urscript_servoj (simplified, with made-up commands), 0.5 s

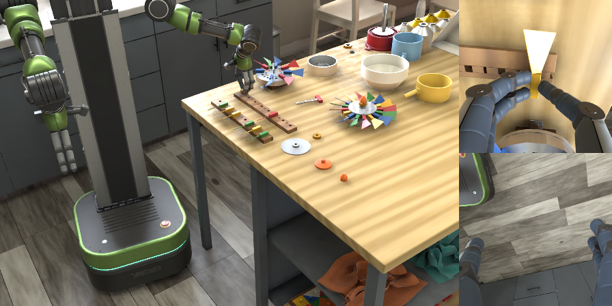R joints -4 55 20 3 -115 5, 659 -171 1046, 0 0 -100, 100 0 0, 126, tips 0 -75 146, 12 74 147, -12 74 147. L joints 67 0 72 -31 -95 -53, 156 533 837, 4 1 -100, -98 -19 -4, 7, tips 0 12 145, 12 -13 146, -12 -13 146. Torso joints 837. Base. Camera 1911 -129 1810, -78 26 -56, 35 93 -6
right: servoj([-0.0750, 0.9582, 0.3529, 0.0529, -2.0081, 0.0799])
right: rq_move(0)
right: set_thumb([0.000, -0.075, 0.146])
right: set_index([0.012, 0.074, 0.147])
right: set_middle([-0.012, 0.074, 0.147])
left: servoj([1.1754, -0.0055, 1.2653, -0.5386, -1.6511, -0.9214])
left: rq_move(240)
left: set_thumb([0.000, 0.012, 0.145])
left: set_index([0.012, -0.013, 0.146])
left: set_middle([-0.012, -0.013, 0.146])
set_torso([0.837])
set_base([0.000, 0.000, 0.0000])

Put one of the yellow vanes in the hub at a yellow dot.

right: servoj([-0.0750, 0.9575, 0.3545, 0.0529, -2.0088, 0.0801])
left: servoj([1.1929, -0.0556, 1.4961, -0.5846, -1.7538, -1.1004])
left: rq_move(255)
left: set_thumb([0.000, 0.002, 0.140])
left: set_index([0.012, -0.005, 0.143])
left: set_middle([-0.012, -0.005, 0.144])
set_base([0.000, 0.000, -0.0001])
